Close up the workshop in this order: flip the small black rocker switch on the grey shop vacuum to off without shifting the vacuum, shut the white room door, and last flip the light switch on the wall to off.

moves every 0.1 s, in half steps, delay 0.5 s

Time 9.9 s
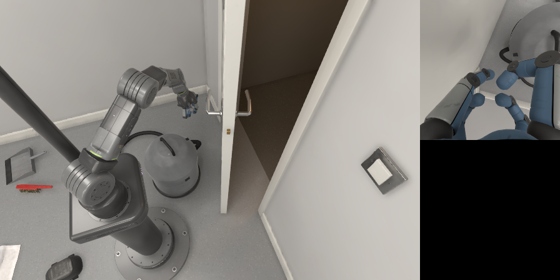C557 R473750460528596502412525541007t500500646i523500608m500523608r477500608e441637388

R522350465509520471500
R524350463509520471500
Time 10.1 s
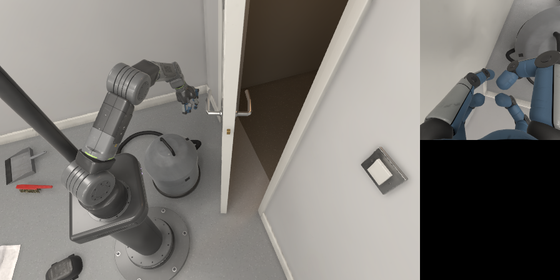C557 R476735457536593502417531547007t500500646i523500608m500523608r477500608e435625383

R524350463511520470500
R525352462511520470500
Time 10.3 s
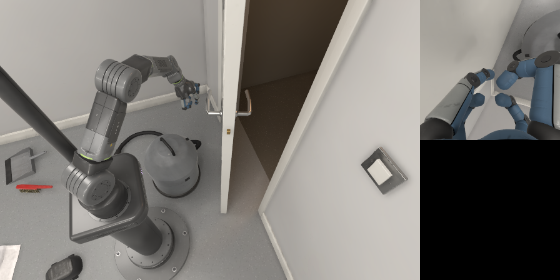C557 R477727455541591502421535550007t500500646i523500608m500523608r477500608e433622380

R526352459511520470500
R529354457511520470500
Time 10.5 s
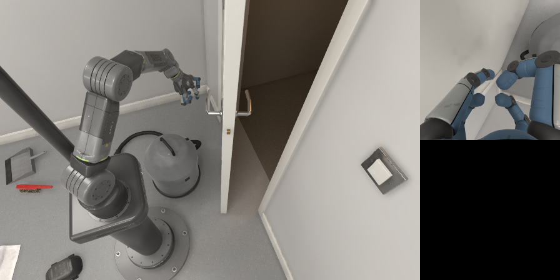C557 R479712452550587502428540556007t500500646i523500608m500523608r477500608e426613374

R529356451512520468500
R532360446514520470500
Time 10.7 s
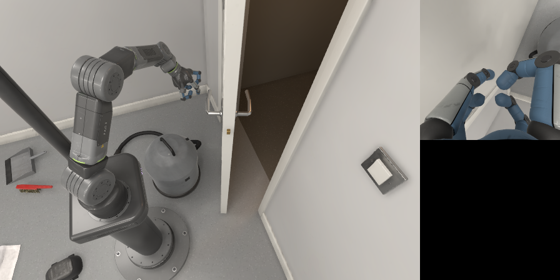C557 R481703450555584502432543560007t500500646i523500608m500523608r477500608e424611371

R532364443512518471500
R534376444512516474500
